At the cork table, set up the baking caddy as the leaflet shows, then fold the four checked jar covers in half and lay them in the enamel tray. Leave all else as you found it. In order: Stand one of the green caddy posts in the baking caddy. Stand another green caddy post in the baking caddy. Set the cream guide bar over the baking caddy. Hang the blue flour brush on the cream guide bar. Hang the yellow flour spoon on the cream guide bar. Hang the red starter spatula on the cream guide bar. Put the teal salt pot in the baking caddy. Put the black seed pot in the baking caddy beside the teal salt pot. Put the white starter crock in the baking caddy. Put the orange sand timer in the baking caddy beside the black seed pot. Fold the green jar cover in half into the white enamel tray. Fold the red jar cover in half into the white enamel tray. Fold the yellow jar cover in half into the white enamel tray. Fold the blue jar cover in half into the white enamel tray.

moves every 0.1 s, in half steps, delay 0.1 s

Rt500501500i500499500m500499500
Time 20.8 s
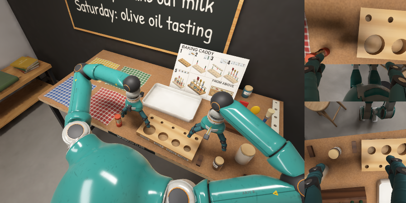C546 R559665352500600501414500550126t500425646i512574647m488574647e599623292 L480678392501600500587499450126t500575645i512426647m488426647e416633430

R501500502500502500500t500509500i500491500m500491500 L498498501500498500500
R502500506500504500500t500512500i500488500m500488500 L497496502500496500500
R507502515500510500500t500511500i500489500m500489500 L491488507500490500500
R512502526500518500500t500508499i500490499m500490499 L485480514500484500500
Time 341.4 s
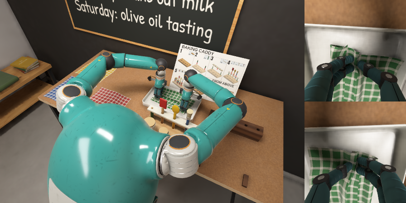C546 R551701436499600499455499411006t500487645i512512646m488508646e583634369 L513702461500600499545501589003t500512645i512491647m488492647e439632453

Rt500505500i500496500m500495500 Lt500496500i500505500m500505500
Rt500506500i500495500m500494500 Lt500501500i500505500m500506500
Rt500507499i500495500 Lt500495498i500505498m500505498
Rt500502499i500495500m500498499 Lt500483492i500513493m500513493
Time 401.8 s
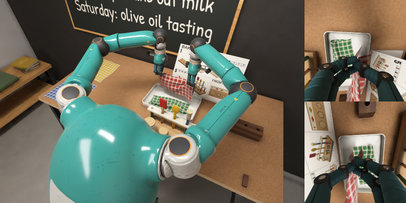C546 R556657440505600508454510412000t500491643i512504641m488500646e582612368 L513658463505600509546490588000t500504642i512496644m488499646e436611452

hold
hold
hold
hold
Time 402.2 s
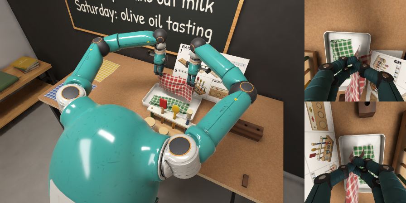C546 R556657440505600508454510412000t500491643i512504641m488500646e582612368 L513658464505600508546490588000t500504642i512496644m488499646e436611452

hold
hold
hold
hold
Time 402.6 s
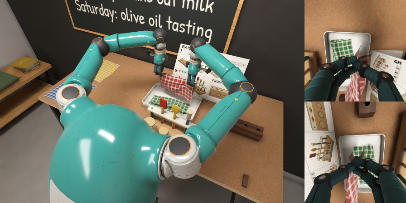C546 R556657440505600508454510412000t500491643i512504641m488500646e582612368 L513658464505600508546490588000t500504642i512496644m488499646e436611452

hold
hold
hold
hold
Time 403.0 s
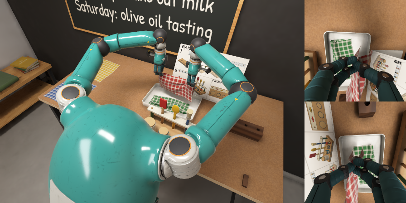C546 R556657440505600508454510412000t500491643i512504641m488500646e582612368 L513658463505600508546490588000t500504642i512496644m488499646e436611452

hold
hold
hold
hold
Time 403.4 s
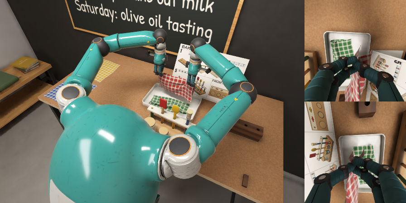C546 R556657440505600508454510412000t500491643i512504641m488500646e582612368 L513658463505600508546490588000t500504642i512496644m488499646e436611452

B500501500
B500504500
B499507500
B499510500
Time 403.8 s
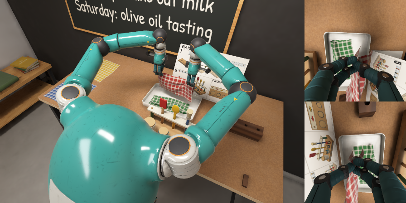C546 R555657440505600508454510412000t500491643i512504641m488500646e581612368 L512658464505600508546490588000t500504642i512496644m488499646e435611452

B499513500
B499515500
B499518500
B498520500
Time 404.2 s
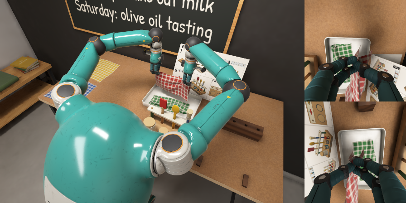C546 R549657443505600508454510412000t500491643i512504641m488500646e575612371 L506658467505600509546490588000t500504642i512496644m488499646e429611455

B498523500
B498525500
B498527500
B498530500
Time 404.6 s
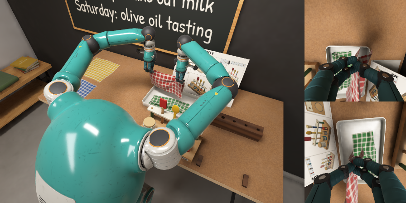C546 R539657448505600508454510412000t500491643i512504641m488500646e566612376 L496658472505600508546490588000t500504642i512496644m488499646e419611460

B497532500
B497533500
B497534500
B497536500
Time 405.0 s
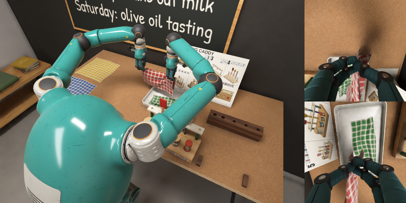C546 R526657454505599508454510412000t500491643i512504641m488500646e552612382 L483658478505600509546490588000t500504642i512496644m488499646e406611466

B497537500
B497538500
B497538499
B497539499
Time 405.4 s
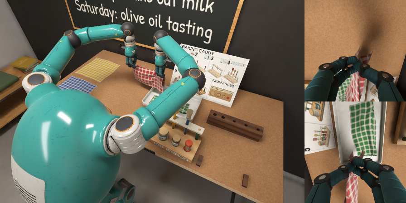C546 R511657461505600508454510412000t500491643i512504641m488500646e538612389 L468658485505600508546490588000t500504642i512496644m488499646e391611473

B497540500
L498500501 B497540500
B497539500
B497538500
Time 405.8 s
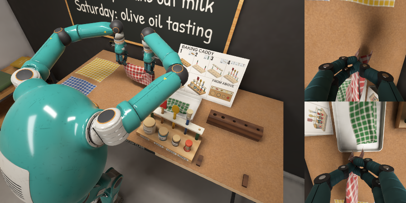C546 R495657469505600508454510412000t500491643i512504641m488500646e522612397 L452658493505600508546490588000t500504642i512496644m488499646e375611481

B497538500
B497537500
B497536500
B497536500
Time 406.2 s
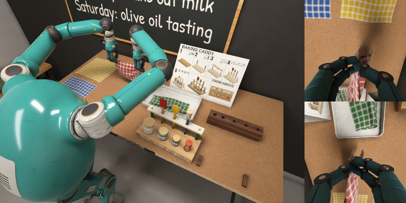C546 R480657476505600508454510412000t500491643i512504641m488500646e507612404 L437658500505600508546490588000t500504642i512496644m488499646e361611488

B498535500
B498532500
B497530500
B497529500
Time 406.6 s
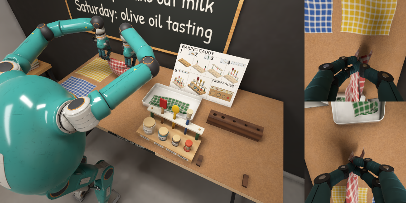C546 R467657482505600508454510412000t500491643i512504641m488500646e494612410 L424658506505600508546490588000t500504642i512496644m488499646e348611494

B498526500
B498524500
B499522500
B499520500
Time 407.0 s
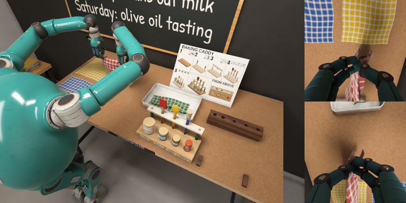C546 R458657487505600508454510412000t500491643i512504641m488500646e484612415 L415658511505600508546490588000t500504642i512496644m488499646e338611499

B499517500
B499514500
B499511500
B499508500
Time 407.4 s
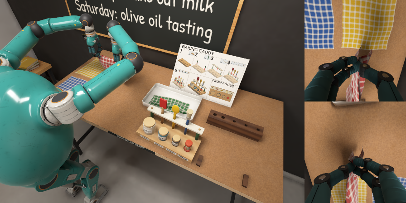C546 R452657490505600508454510412000t500491643i512504641m488500646e478612418 L409658514505600508546490588000t500504642i512496644m488499646e332611502

B499505500
B500503500
hold
hold
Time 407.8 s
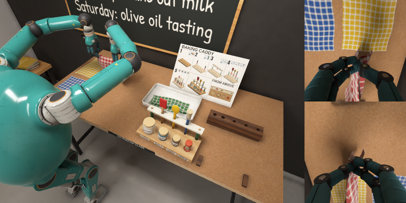C546 R450657490505600508454510412000t500491643i512504641m488500646e477612418 L407658514505600508546490588000t500504642i512496644m488499646e331611503

hold
hold
hold
hold
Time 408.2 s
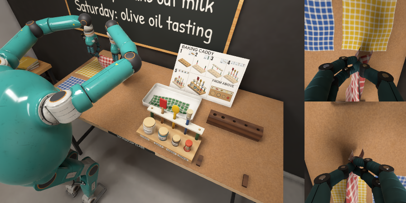C546 R450657490505600508454510412000t500491643i512504641m488500646e477612418 L408658514505600508546490588000t500504642i512496644m488499646e331611503

R503502490 L503502490
R507502479498500501500 L504502479498500501500
R511504461497500502500 L511504461497500502500
R514506446495500504500 L514506446495500504500
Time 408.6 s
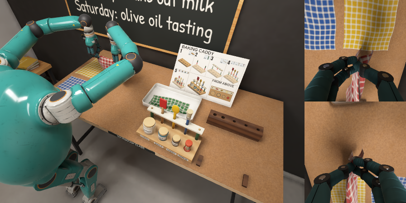C546 R452658486505600507454509412000t500491643i512504641m488500646e480612415 L409659510504600507546492588000t500504642i512496644m488499646e332611502

R516508439495500504500 L516508439494500502500
R518508438494500505500 L517508437494500502500
R518508438492500503500 L517508437495500504500
R517508437494500502500 L517508437495500504500
